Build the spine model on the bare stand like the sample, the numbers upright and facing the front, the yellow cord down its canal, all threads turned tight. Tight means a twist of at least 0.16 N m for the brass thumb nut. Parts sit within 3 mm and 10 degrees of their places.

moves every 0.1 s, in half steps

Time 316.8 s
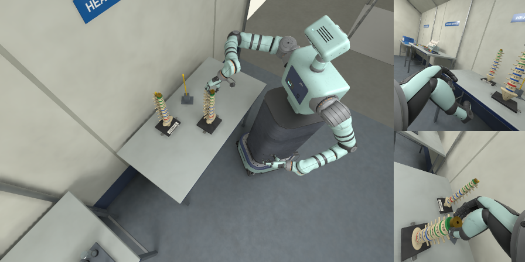C563 R513741436501600500400501496025t512520604i520556606m505558606e548711512 L594797353444539573582520553035t513493593i513428593m505463562e703772361

R503498505501384502500t499500500e521570548
R501496502498382501500t500501500m500499499
R500496500498382501500i499500500
R500498500500384500500
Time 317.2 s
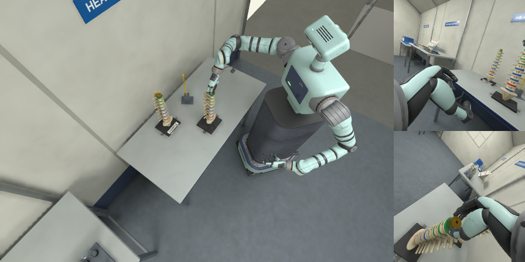C563 R513740436500600500439500421026t512519604i520557606m505558605e552723519 L594797353444539573582520553035t513493593i513428593m505463562e703772361

R501498502500384500500m500501500e488518457
R503498501498382501500i500501500
R503498501498390501500i500502500
R503496501501432502500
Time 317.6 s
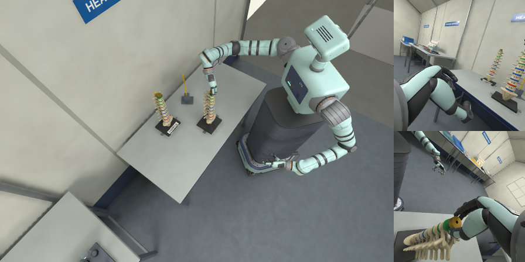C563 R513741437501600499531499405026t512520604i520558606m505559605e548724507 L593797353444539573582520553035t513493593i513428593m505463562e703772361

R503496501501476502500
hold
R504496502
hold
